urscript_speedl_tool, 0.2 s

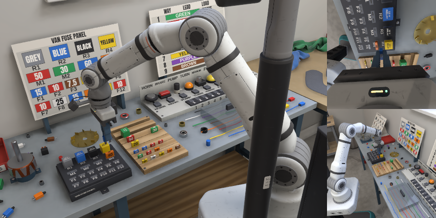R -223 610 881, 1 100 -1, -52 1 86, 8. Camera 725, -3 50 86, 100 5 0

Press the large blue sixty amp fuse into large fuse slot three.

speedl(in_tool([0.152, -0.049, 0.074, 0.00, 0.00, 0.00]), a=5)
rq_move(255)
